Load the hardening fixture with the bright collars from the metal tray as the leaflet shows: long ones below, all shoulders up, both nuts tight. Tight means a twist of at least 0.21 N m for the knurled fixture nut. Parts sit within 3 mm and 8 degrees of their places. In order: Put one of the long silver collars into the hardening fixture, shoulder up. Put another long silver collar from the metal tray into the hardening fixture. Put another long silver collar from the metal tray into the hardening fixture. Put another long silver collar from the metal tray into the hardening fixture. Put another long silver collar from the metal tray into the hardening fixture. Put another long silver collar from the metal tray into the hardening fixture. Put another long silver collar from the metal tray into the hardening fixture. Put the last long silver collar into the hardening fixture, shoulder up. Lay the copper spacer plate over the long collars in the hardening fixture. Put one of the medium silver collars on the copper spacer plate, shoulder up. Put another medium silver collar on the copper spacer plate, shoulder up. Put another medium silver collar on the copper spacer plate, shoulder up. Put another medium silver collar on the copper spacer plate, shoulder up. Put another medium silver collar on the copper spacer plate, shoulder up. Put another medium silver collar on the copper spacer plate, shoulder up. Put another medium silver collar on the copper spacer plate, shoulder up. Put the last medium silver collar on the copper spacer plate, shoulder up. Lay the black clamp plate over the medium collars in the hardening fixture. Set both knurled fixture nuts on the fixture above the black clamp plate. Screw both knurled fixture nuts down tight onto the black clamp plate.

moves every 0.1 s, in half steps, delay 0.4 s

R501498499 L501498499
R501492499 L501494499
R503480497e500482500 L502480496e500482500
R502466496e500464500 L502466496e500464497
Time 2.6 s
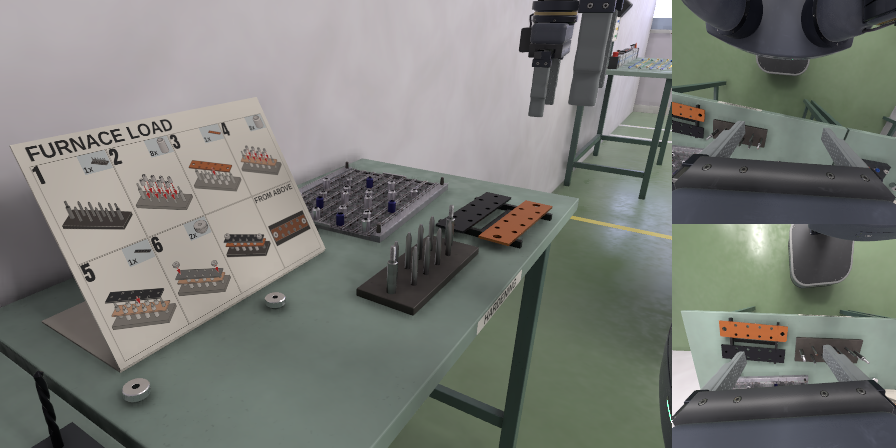C523 R586539460500600500452500412110e653464423 L562519373500600500452500412110e583460298

R502460496e500456500 L502460496e499456499
R501468499e499466501 L503470497e500466500
R501482499 L501482499
hold
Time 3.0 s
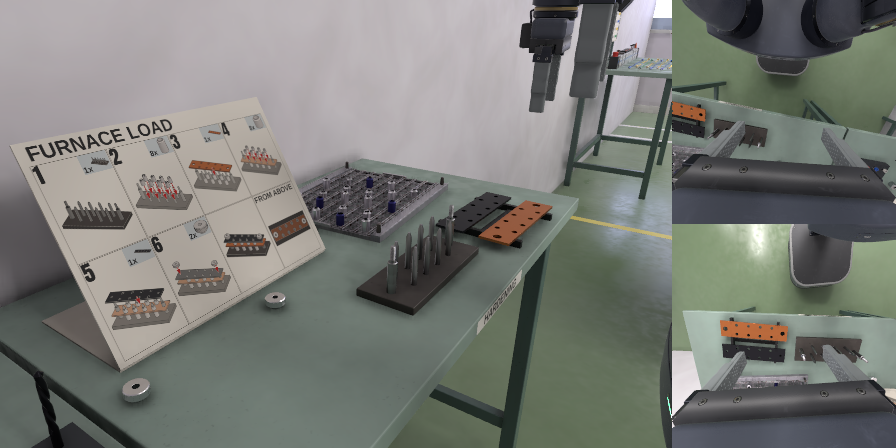C523 R586536460500600500452500412110e653463423 L561516373500600500452500412110e583459298

hold
hold
hold
hold
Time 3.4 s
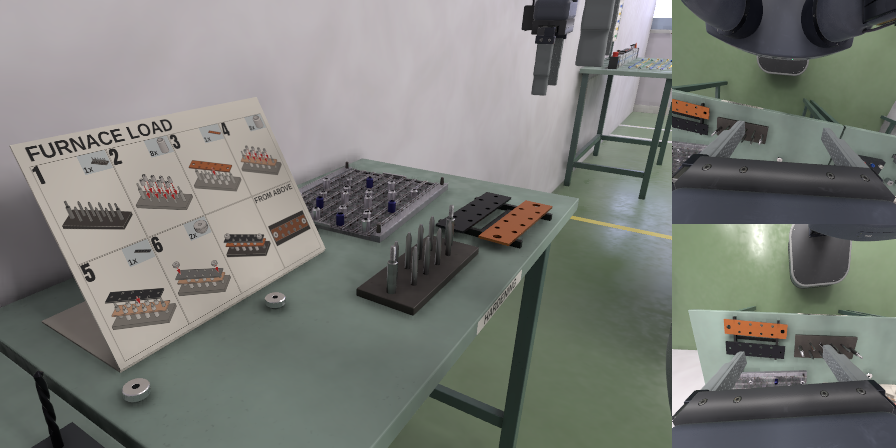C523 R586531460500600500452500412110e653456423 L562511373500600500452500412110e583451298

B505496499
B515488498
B526478496
B535471494
B542465493
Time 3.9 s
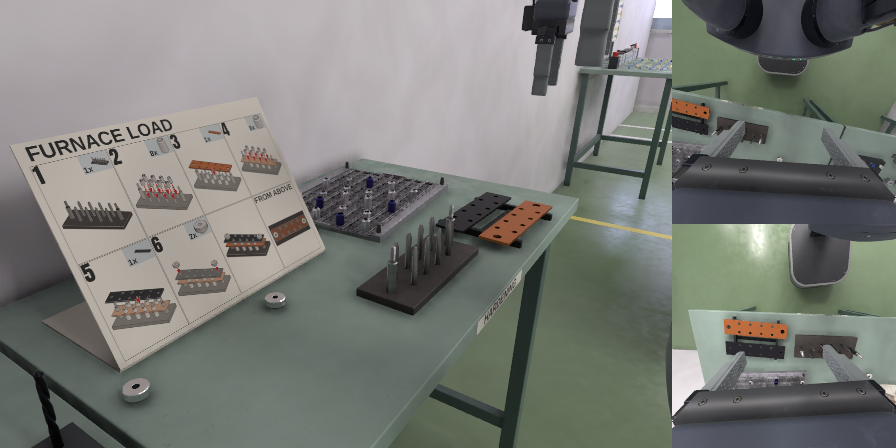C523 R586531460500600500452500412110e653456423 L562511373500600500452500412110e583452298

B545462493
B545462493
B543464493
B539468494
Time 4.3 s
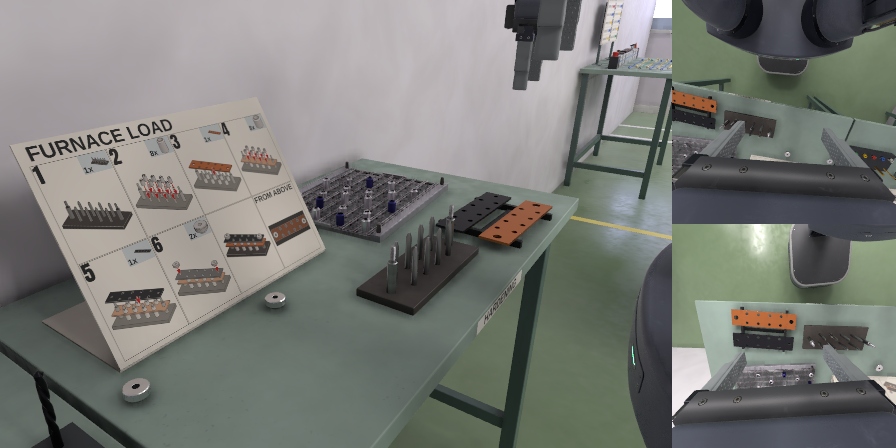C523 R582531475500600500451500413110e649456434 L556511389500600500451500413110e577452310

B530475496
B520483497
hold
hold
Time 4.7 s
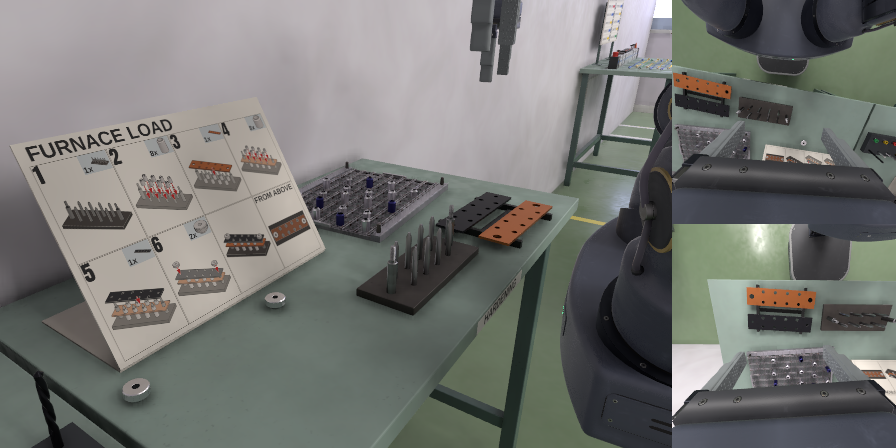C523 R575531499500600500449500414110e642456457 L548511414500600500449500414110e568452335

hold
hold
hold
hold
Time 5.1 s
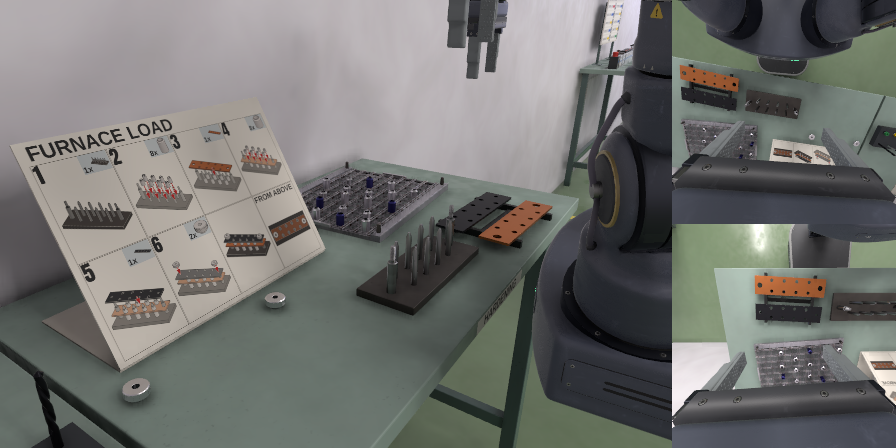C523 R573531508500600499448500414110e639456468 L546511423500600500448500414110e563452346

hold
hold
R486514489500500500494 L484514488500498500496
R466532481500502500481 L464532477500494500487
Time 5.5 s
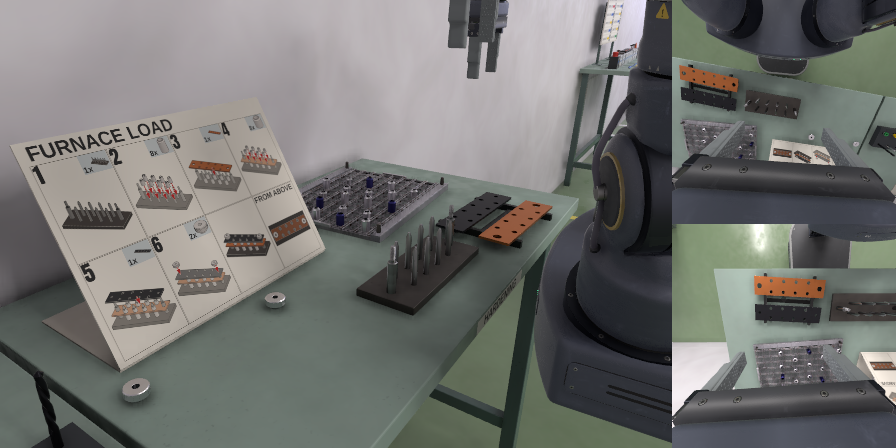C523 R573531508500600500448500414110e639456468 L546511422500600500448500414110e564452346

R443550473 L443550467500490500500
R430560466500504500469 L431560459500486500479
R423570462 L423568453500486500500
R426568462501504501483 L423566453501486501485
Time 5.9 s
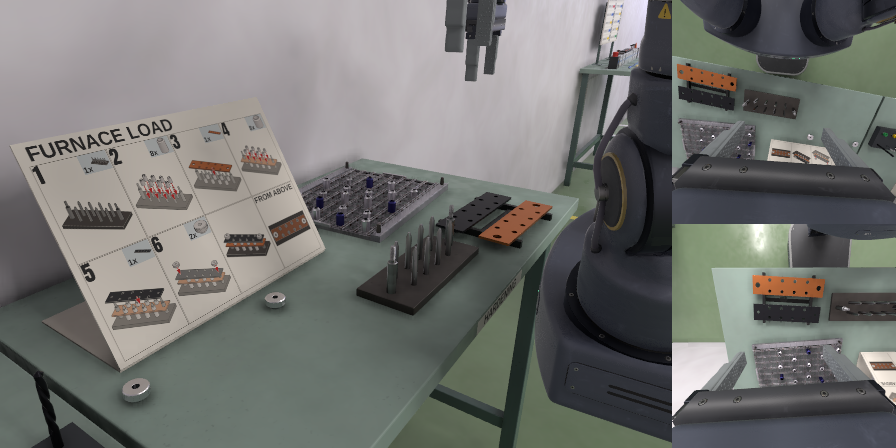C523 R571533507500600500448500415110e638457469 L543513421500600500449500414110e563452346

R426568462 L424566455501486501500
R426568462501502501488 L427564455501486501491
R424570463499504501500 L424566455500486500500
R424568463499504501488 L423568453499486501492
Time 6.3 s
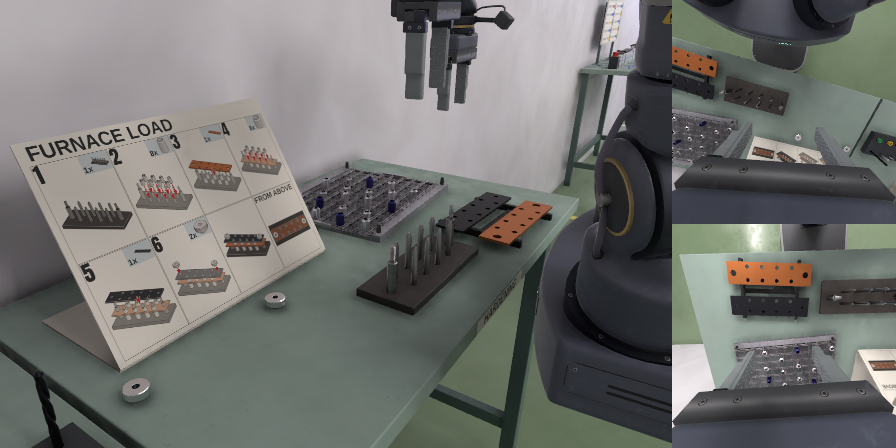C523 R556547500501600500446500416073e627459477 L528526413501600500458500409083e561452343

R426568465501504501500 L424568455499486501500
R426570462501504501488 L424566455501486501492
R427570463 L426564456501486501500
R433570466500502503495 L424566455500486503492
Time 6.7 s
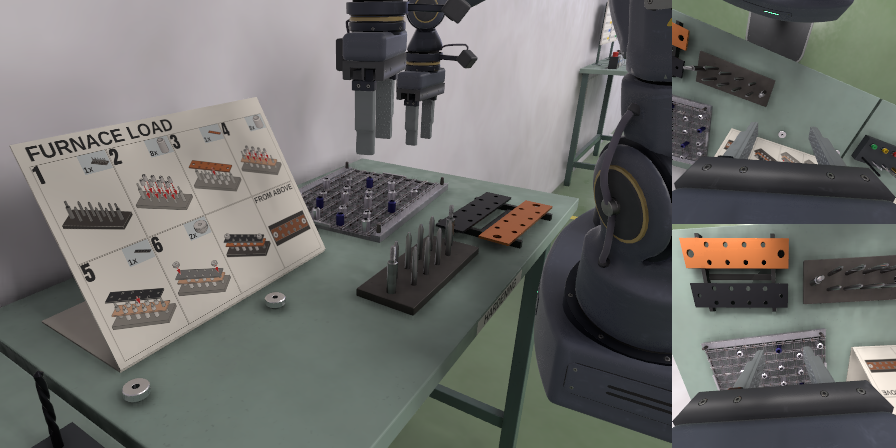C523 R540562492501600499444500417048e611465483 L512541403501600500467500405066e558453346

R446574473 L424568455499486501500
R463572481501502501500 L427564458500488500496
R481556490500502500500 L438552466501490501500
R494534497 L456538474501492501500
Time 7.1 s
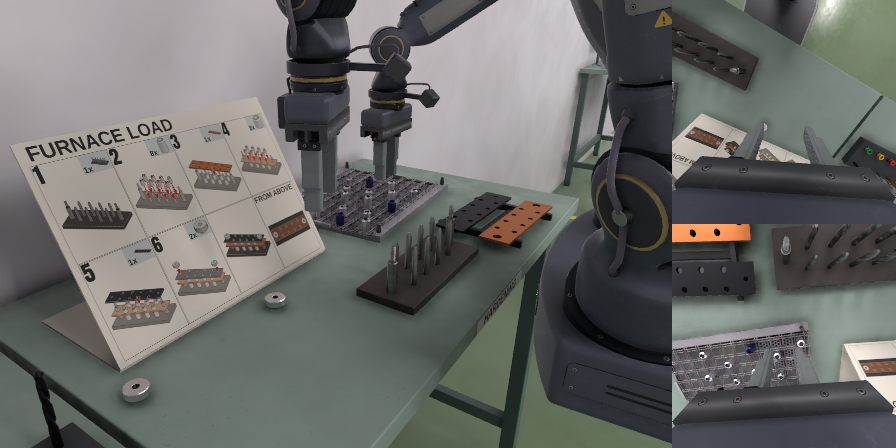C523 R524577485501600500442500418025e592474485 L495555394501600500477500403050e551454354

R501516499 L478518485
R503508500
hold
hold
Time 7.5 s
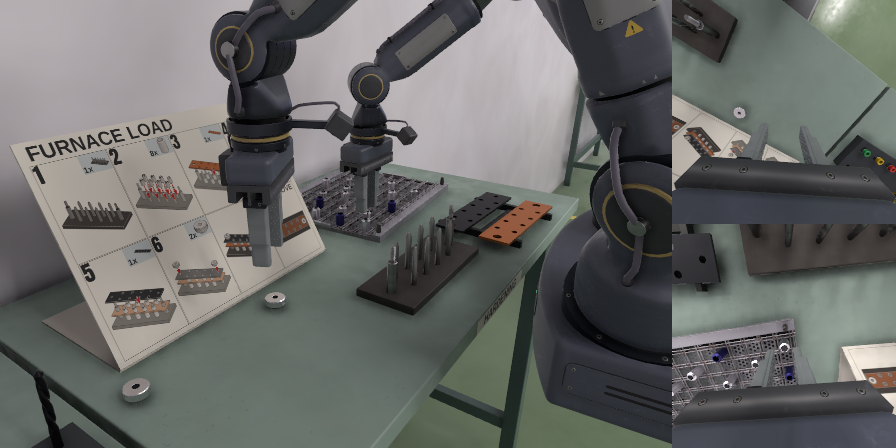C523 R517591481501600500441500419025e579483485 L480568386501600500486500401044e538460362

R501498499 L503500500
hold
hold
hold
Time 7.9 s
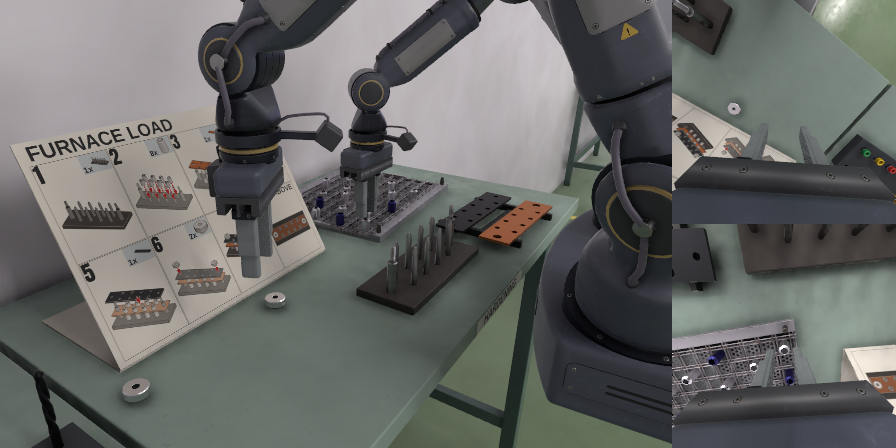C523 R517592481500600500441500419025e578485485 L479570385500600500487500401044e536461363

R503498500 L503496500
hold
R504498499
L503498500
R503498500
hold
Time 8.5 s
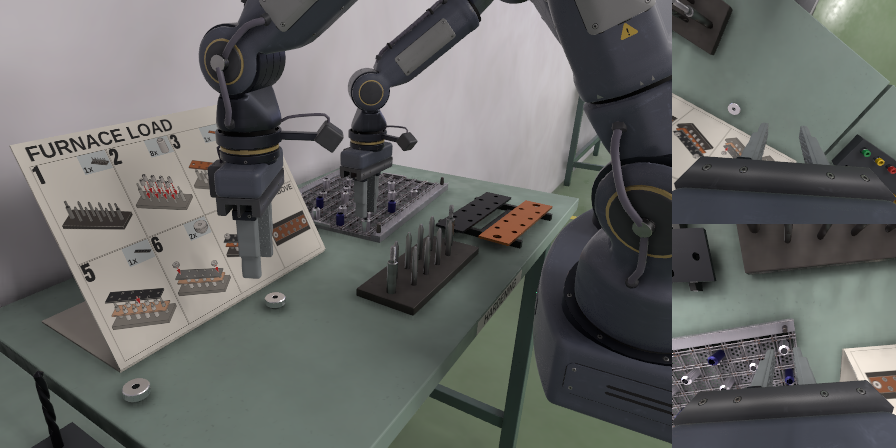C523 R517592481500600500441500419025e578485485 L479570385500600500487500401044e536461363

R500506500e497510509
R500518500
R501530499
R501532499
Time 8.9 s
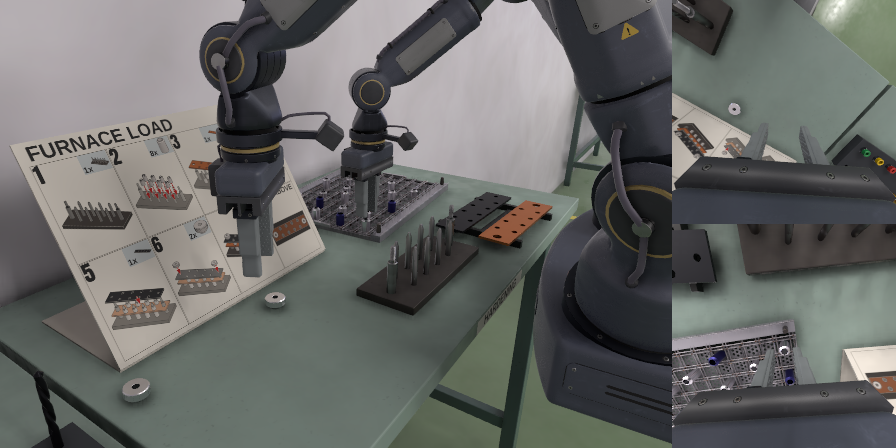C523 R517592481500600500441500419025e578484485 L479570385500600500487500401044e536461363

R501526499500500500475
R500514500
hold
hold
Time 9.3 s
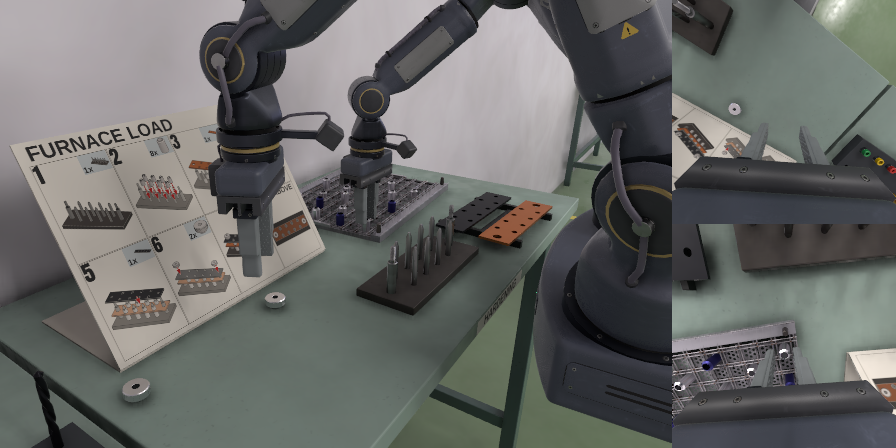C523 R517597481500600500441500419025e577487486 L479570385500600500487500401044e536461363

R503498500
hold
hold
hold
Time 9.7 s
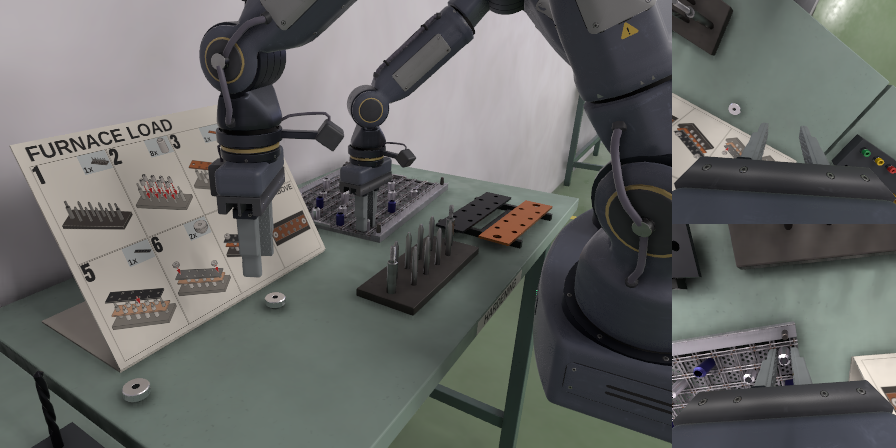C523 R517600481500600500441500419016e575489486 L479570385500600500487500401044e536461363

hold
R501472499
R503444494
R507420479
R510414457
R514428428
R518450403
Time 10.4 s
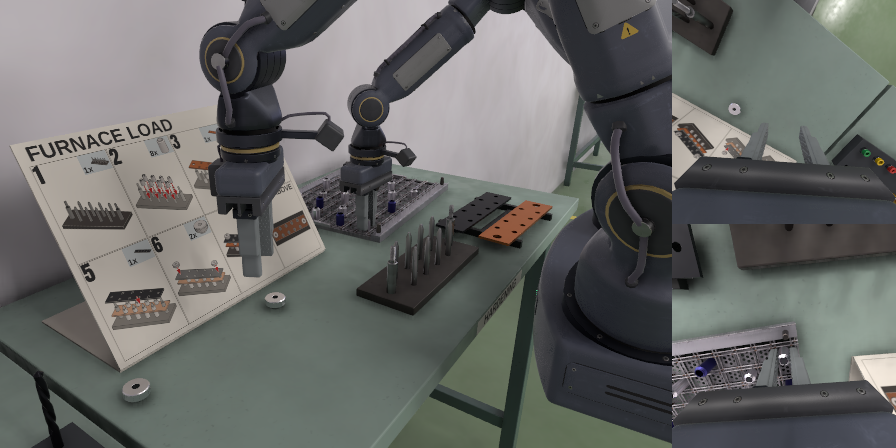C523 R517598481500600500441500419016e576488486 L479570385500600500487500401044e536461363

R519470394
R522478391
R522480391e496482460
R522482393 Le502500510
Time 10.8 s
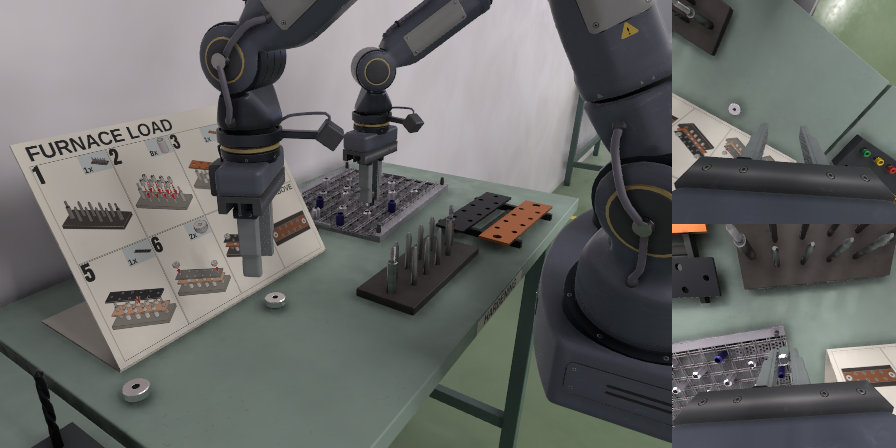C523 R518582473500600500441500419016e582478481 L479570385500600500487500401044e536461363

R521490398 L503498500
R518502409
R512516445
R507520473
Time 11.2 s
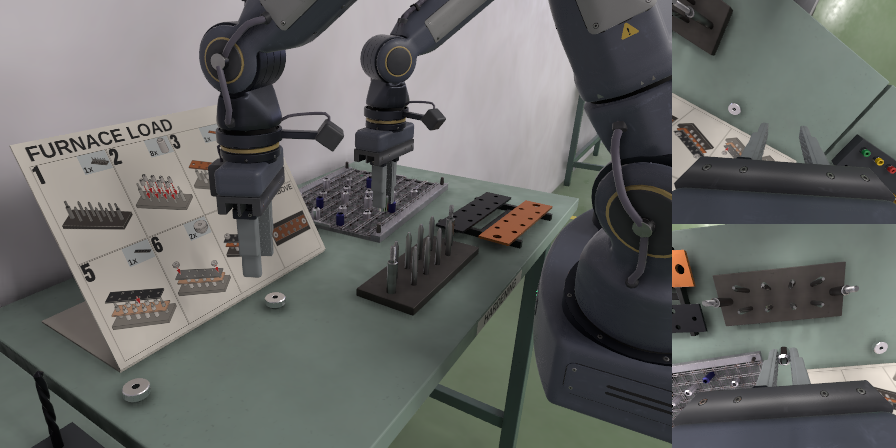C523 R522576450500600500441500419016e582472471 L479570385500600500487500401044e536461363

R503516494
R503508500
R503502500
hold
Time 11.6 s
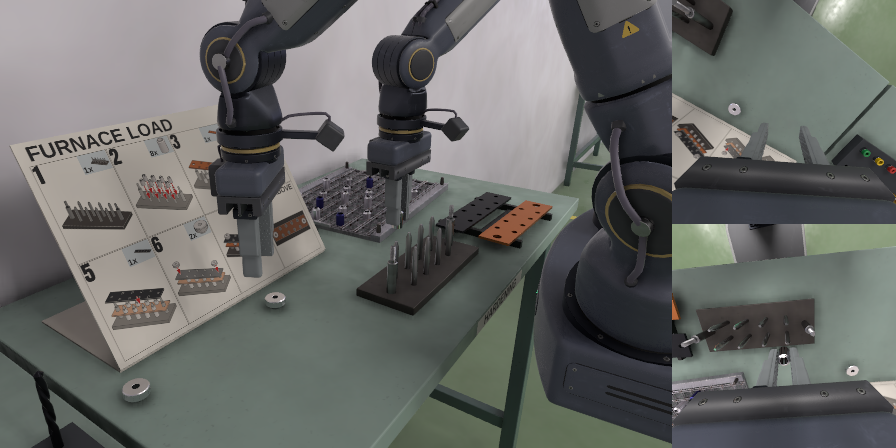C523 R525577432500600500441500419016e579470463 L479570385500600500487500401044e536461364

hold
hold
hold
R500510500
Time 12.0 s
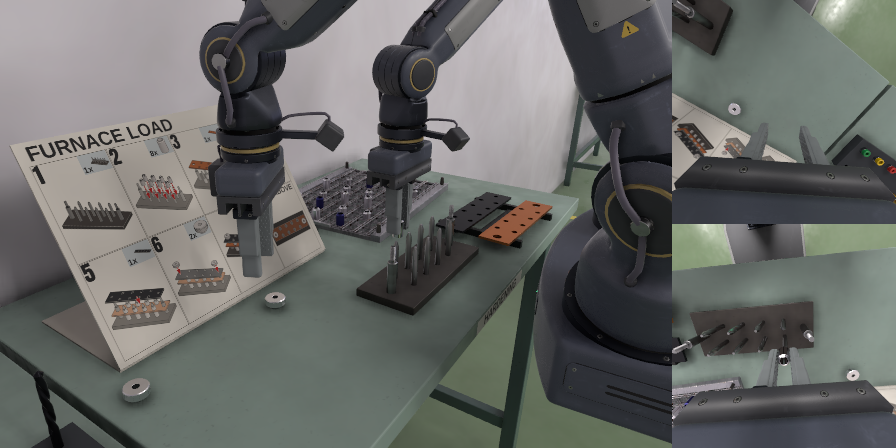C523 R526579431500600500441500419016e578471462 L479570385500600500487500401044e536461364

R499520499
R500528497
R501534499
R503550500
R503562500
R503556500
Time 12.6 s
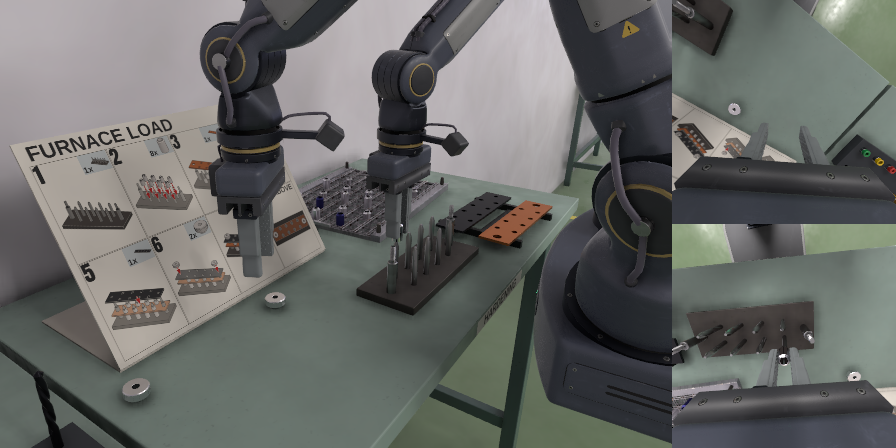C523 R525581431500600500441500419016e576472462 L479570385500600500487500401044e536461364

R503540500500500503510
R503520500500498503509
hold
R503500500500500500500
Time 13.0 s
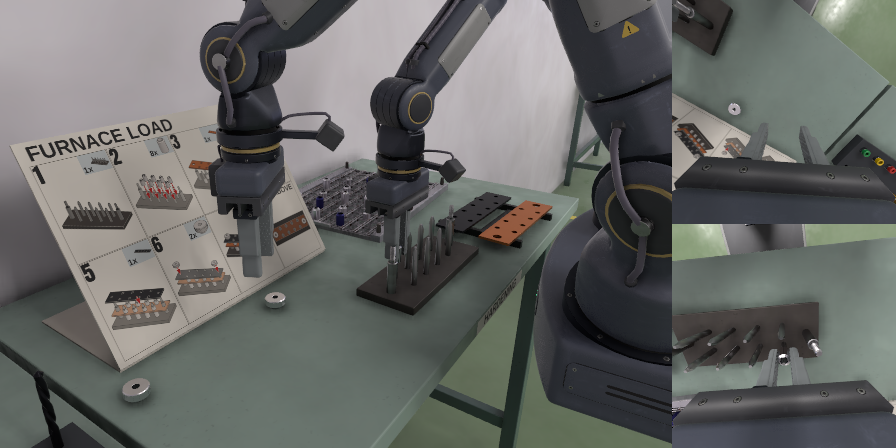C523 R525593430501600500441500419016e569478460 L479570385500600500487500401044e536461364

hold
hold
hold
hold
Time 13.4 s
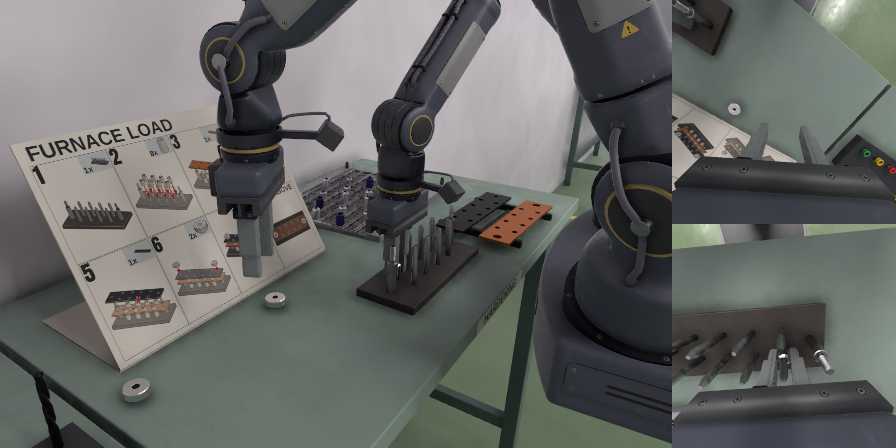C523 R525597430500600500442500419022e568479459 L479570385500600500487500401044e536461364

R501472501
R501444501e529478516
R503414503
R504400510
R505414541
R509450578
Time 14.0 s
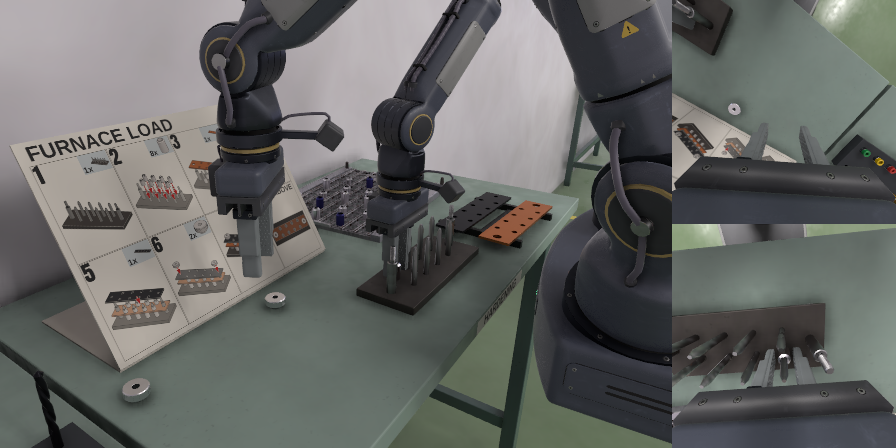C523 R525595431500600500441500419025e569478459 L479570385500600500487500401044e536461364

R512482603
R514502610
R514510616
R512510617
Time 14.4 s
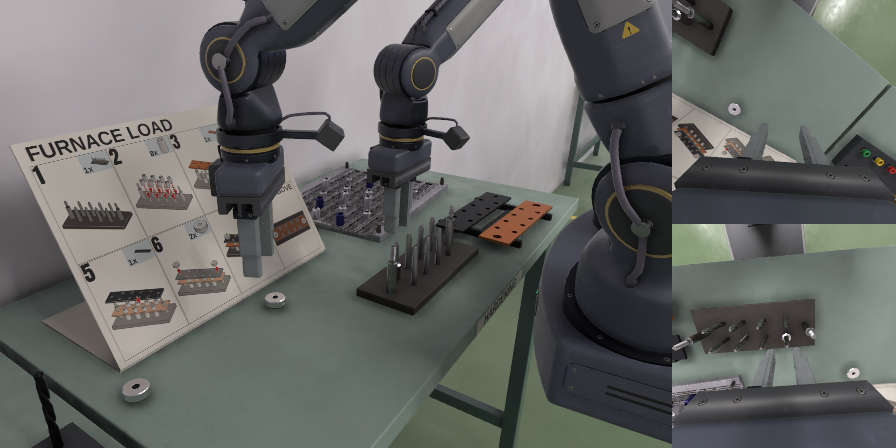C523 R525577434499600500441500419025e580470464 L479570385500600500487501401044e536461364

R512512617
R512512614e522518549
R514510616e521522548
R514510616e519522543
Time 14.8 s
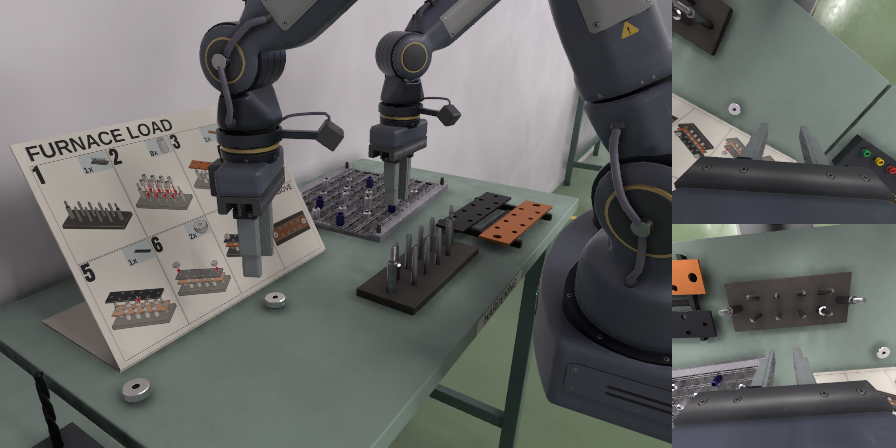C523 R528576456500600500441499419025e588470474 L479570385500600500487500401044e536461364

R512510614e514524541
R514512610e509526539
R512512612e508530538
R512514609501502499500e505536538
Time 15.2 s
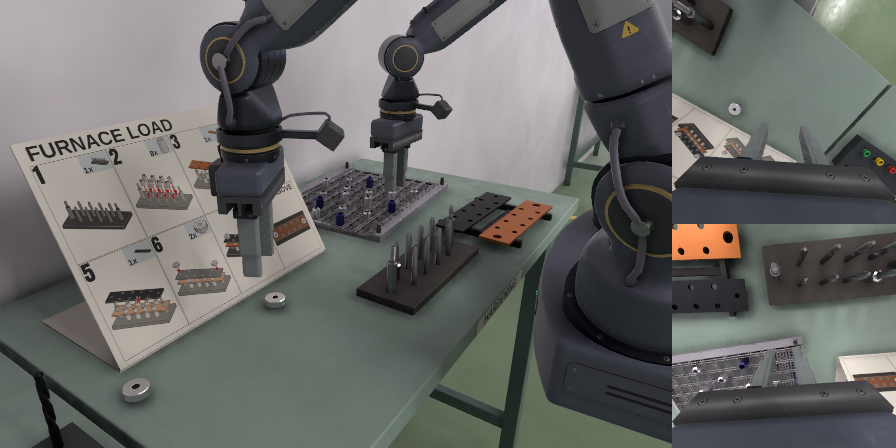C523 R530578481500600500441499419025e593473485 L479570385500600500487500401044e536461364

R512530597e497542538
R509544575
R505544547
R503532517
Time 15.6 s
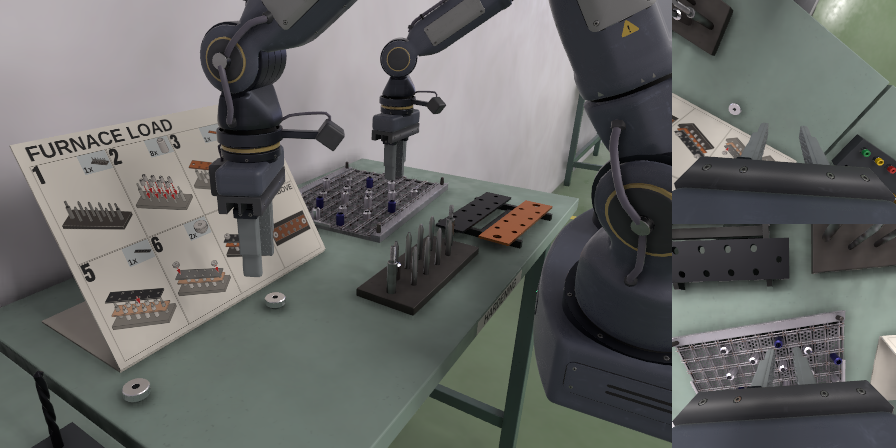C523 R532581505500600499441499419025e596478493 L479570385500600500487500401044e536461364

R501518501501500501500
R501510499
hold
hold
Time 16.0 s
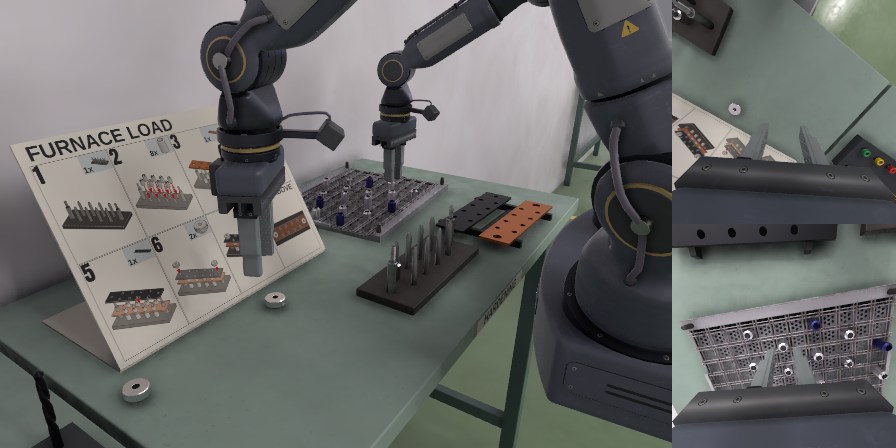C523 R534590522501600500441500419025e595487500 L479570385500600500487500401044e536461364

hold
hold
hold
R500512497
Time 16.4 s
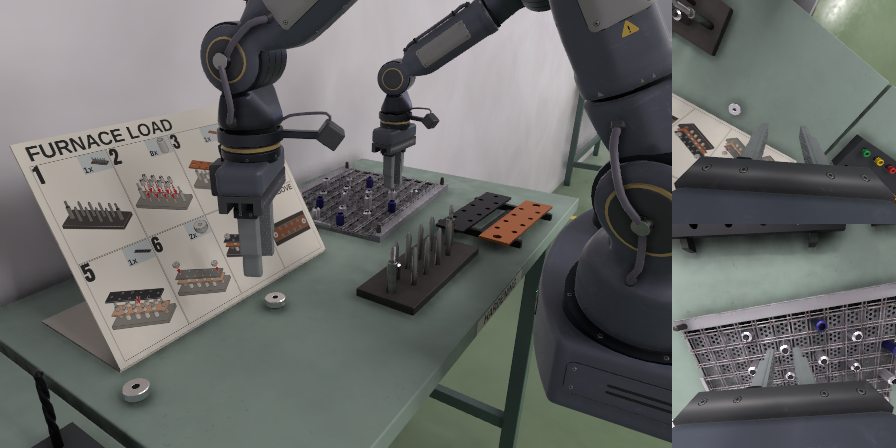C523 R534592523500600500441500419025e594488501 L479570385500600500487500401044e536461364

R499526496
R500532497
R500528497500500500475
R501518499
R501506499
hold
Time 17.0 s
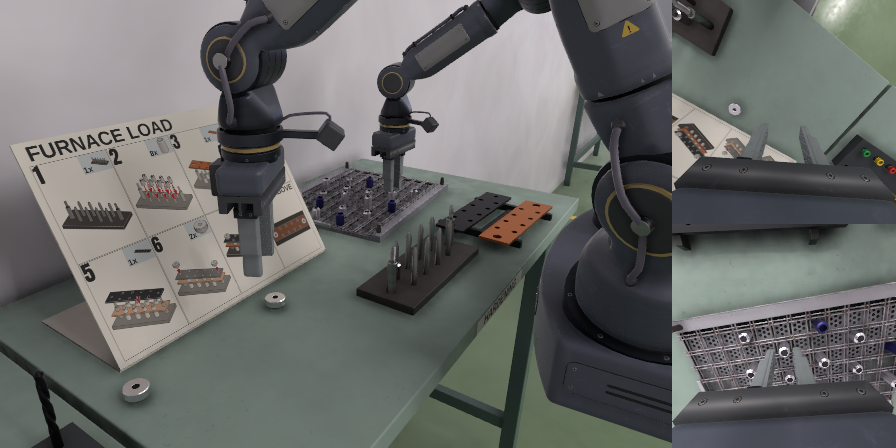C523 R534595522500600500441500419025e593489501 L479570385500600500487500401044e536461364

hold
hold
hold
hold
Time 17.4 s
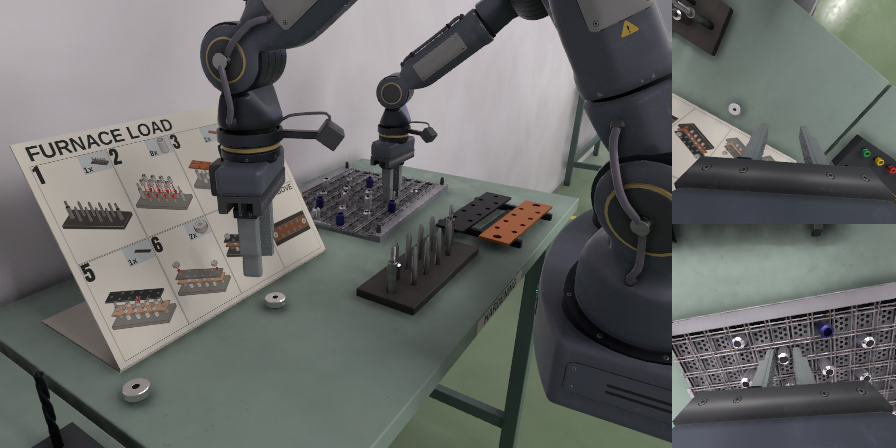C523 R534599522500600500441500419019e592492502 L479570385500600500487500401044e536461364

R501474499
R501448496
R501422479
R502416455
R500430425
R502458402
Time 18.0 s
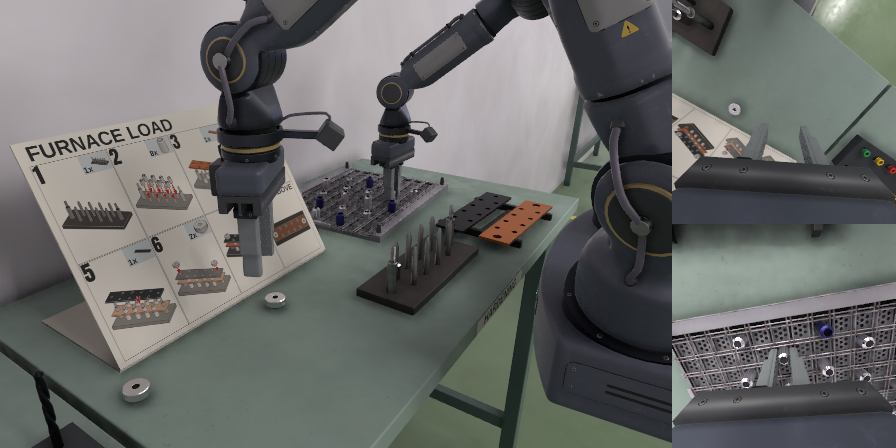C523 R534598522500600500441500419016e592491502 L479570385500600500487500401044e536461364

R501480392
R499486388
R501488390499498501500e497478469
R502488388e495480470
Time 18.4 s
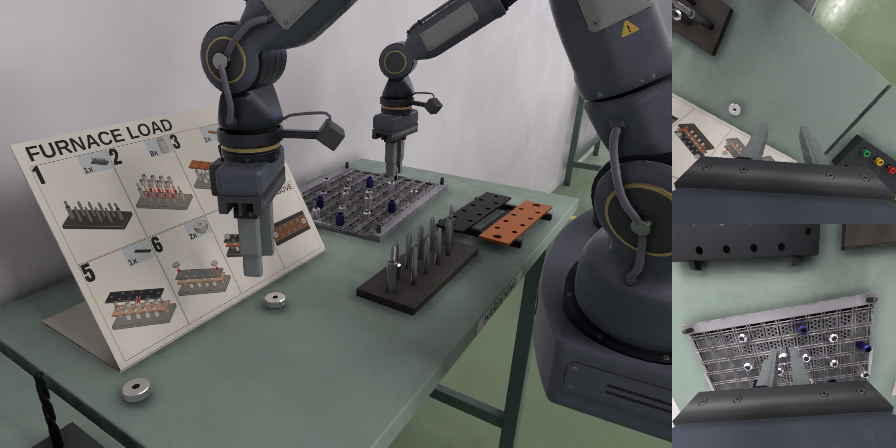C523 R534582513500600500441500419016e597480495 L479570385500600500487500401044e536461364

R502488385
R501486387
R501488387
R501488390
